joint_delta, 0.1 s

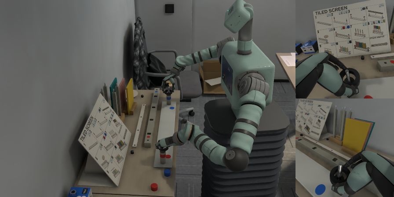R joints -25 66 6 95 131 -51 -9, 315 -451 103, -1 59 -81, 100 2 0, 29, tips 13 11 104, 12 68 105, 5 38 52. L joints 27 56 -58 124 26 -61 122, 402 119 109, 11 -56 -82, -98 -19 0, 30, tips 13 -9 105, 13 -65 105, 6 -38 53. Torso joints 330. Base. Camera 510 1470 1146, -3 -87 -49, -100 6 -4

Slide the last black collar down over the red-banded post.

R500500500500500500500484t501517497i502483497m500500500 L496496499493492506498485t501482498i502517497m500500501 B500500500
